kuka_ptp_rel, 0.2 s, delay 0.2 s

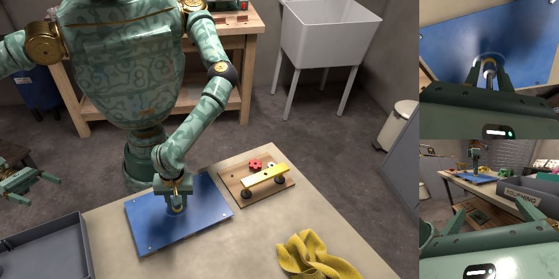R joints -1 78 -70 83 15 88 144, 267 -404 842, 71 70 -7, 69 -66 28, 110. L joints 84 -1 -105 60 -119 85 14, 511 -24 852, 0 0 -100, -42 -91 0, 36. Torso joints 351. Base. Camera 1001 -131 1586, -66 30 -69, 43 90 -2

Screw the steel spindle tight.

R: PTP_REL {A1 0.02, A2 -0.15, A3 -0.01, A4 -0.17, A5 -0.06, A6 0.00, A7 0.03}
L: PTP_REL {A1 -2.24, A2 0.23, A3 3.97, A4 -0.28, A5 -4.90, A6 2.90, A7 22.09}
SET_torso({t1 0.8})
